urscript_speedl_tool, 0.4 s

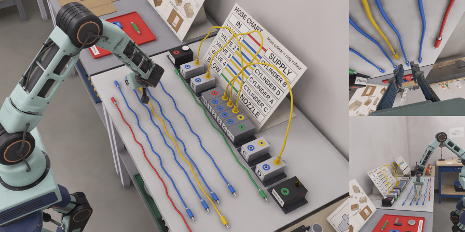R -162 1073 1103, -32 71 63, -89 1 -47, 24. Base. Camera 1121, 0 76 65, 100 0 0

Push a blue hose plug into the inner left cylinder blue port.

speedl(in_tool([-0.032, 0.003, 0.084, 0.00, 0.01, 0.04]), a=5)
rq_move(210)
set_base([0.000, 0.000, 0.000])
